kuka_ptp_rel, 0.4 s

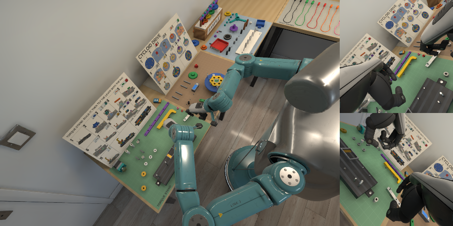R joints 90 -1 -80 98 42 -99 81, 490 96 85, 0 -1 -100, 99 15 0, 14, tips 17 26 106, 17 67 107, 6 43 74. L joints 104 63 -85 118 69 -67 42, 537 241 125, 0 0 -100, -96 29 0, 10, tips 17 -29 106, 18 -65 107, 6 -43 74. Torso joints 209. Base. Camera 286 461 916, 36 -33 -87, -82 -55 -13

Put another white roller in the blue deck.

R: PTP_REL {A1 -2.74, A2 -0.51, A3 -4.13, A4 -1.83, A5 -3.07, A6 3.63, A7 1.80}
R: GRIP(14.7)
L: PTP_REL {A1 -0.08, A2 0.05, A3 -0.04, A4 -0.02, A5 -0.04, A6 0.10, A7 -0.04}
L: GRIP(10.0)
